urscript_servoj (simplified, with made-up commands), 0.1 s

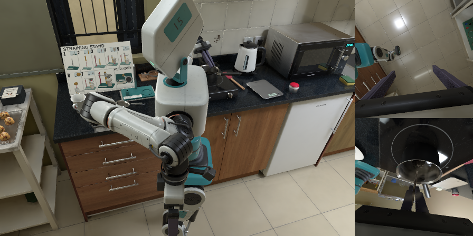R joints 26 124 -104 61 -48 104 -37, -162 -625 1077, -51 61 -61, -76 -65 -2, 9. L joints 125 14 55 118 49 93 36, 55 520 1173, 0 0 -100, 0 100 0, 128. Torso joints 396. Base. Camera 55 937 1850, 0 -79 -62, -100 -2 3
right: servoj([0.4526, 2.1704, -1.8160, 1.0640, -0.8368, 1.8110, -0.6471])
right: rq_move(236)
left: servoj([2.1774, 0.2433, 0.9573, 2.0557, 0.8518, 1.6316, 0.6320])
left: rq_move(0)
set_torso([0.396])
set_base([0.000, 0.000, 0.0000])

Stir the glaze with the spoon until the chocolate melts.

right: servoj([0.4338, 2.2440, -1.7931, 1.2149, -0.8319, 1.7625, -0.5865])
right: rq_move(254)
left: servoj([2.1781, 0.2432, 0.9563, 2.0563, 0.8510, 1.6315, 0.6311])
set_base([0.000, 0.000, -0.0002])
